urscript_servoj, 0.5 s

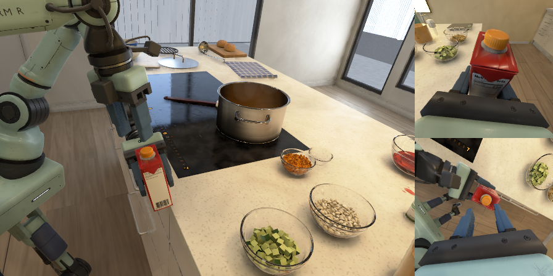R joints -32 32 19 62 -33 86 144, 397 69 215, 18 10 -98, 98 -13 16, 46. L joints 15 13 12 126 112 36 8, 433 84 83, 68 -65 -33, -72 -66 -19, 51. Torso joints 292. Camera 668 -309 479, -26 82 -51, 93 35 8
servoj([-0.5606, 0.5590, 0.3338, 1.0750, -0.5708, 1.5070, 2.5084]) # right
rq_move(131) # right
servoj([0.2574, 0.2227, 0.2132, 2.2071, 1.9496, 0.6315, 0.1358]) # left
rq_move(116) # left
set_torso([0.292])

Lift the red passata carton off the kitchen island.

servoj([-0.5466, 0.5607, 0.3266, 1.1241, -0.5702, 1.4538, 2.5193]) # right
servoj([0.2484, 0.2142, 0.2148, 2.2357, 1.9932, 0.6424, 0.0831]) # left
rq_move(133) # left
